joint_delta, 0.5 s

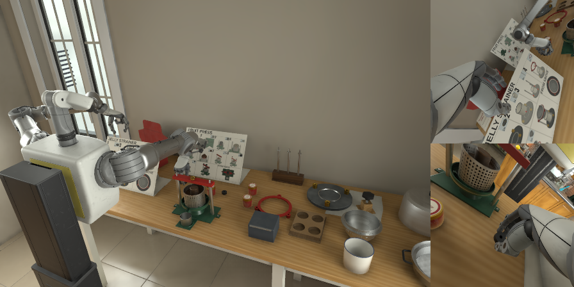R joints 83 14 -129 29 -28 94 18, 635 -84 66, 0 0 -100, -100 3 0, 22, tips 15 32 134, 26 71 135, 7 69 135, -11 47 60. L joints 61 86 -50 122 89 -56 15, 600 308 347, 0 0 -100, -78 63 0, 42, tips 14 -22 134, 25 -80 135, 7 -80 135, -11 -43 71. Torso joints 780. Base. Camera -595 -958 995, 80 42 -43, 44 -89 -6

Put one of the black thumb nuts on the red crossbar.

R494491496480503510495485t500514497i499492498m500495498r500499500 L500494498490501499493499t500501500m500500500r500499500 B467480498
